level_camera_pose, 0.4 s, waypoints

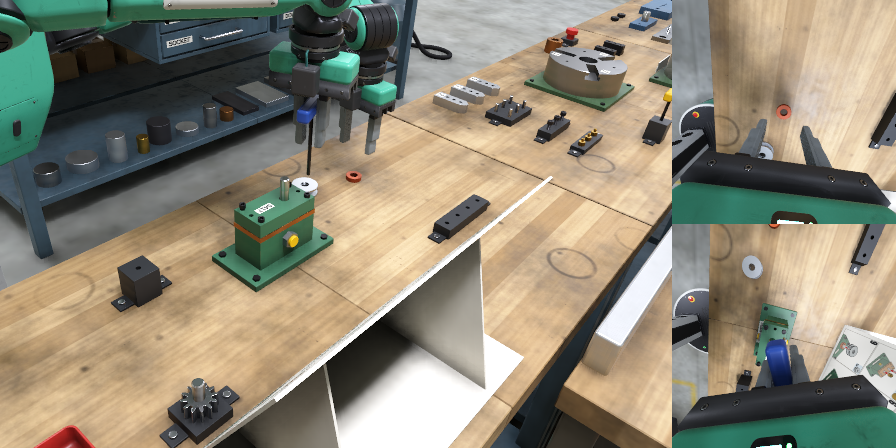R -8 383 745, 0 100 0, 96 0 -29, 17. L 77 499 962, 0 100 0, 75 0 -66, 50. Camera 580, 4 58 81, 100 -7 0
R498596436500600500596500471017 L519625490500600500575500434050

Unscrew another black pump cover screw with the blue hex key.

R498601436499600500581500441000
